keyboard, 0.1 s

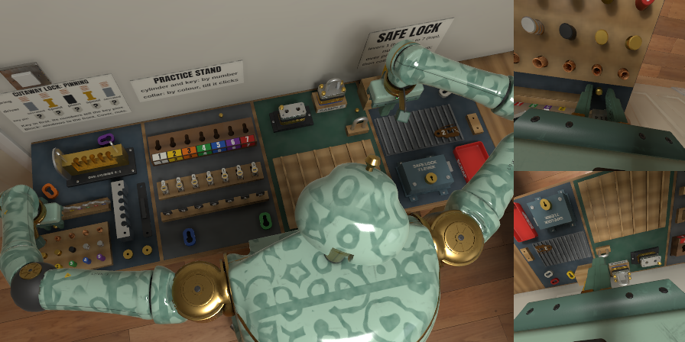R 310 1009 548, 1 100 1, -98 1 -20, 0. L -565 1246 320, 0 100 1, -99 0 -13, 25. Base. Camera 1258, 0 93 36, 100 0 0

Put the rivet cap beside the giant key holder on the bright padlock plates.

L> d1 s1 x25
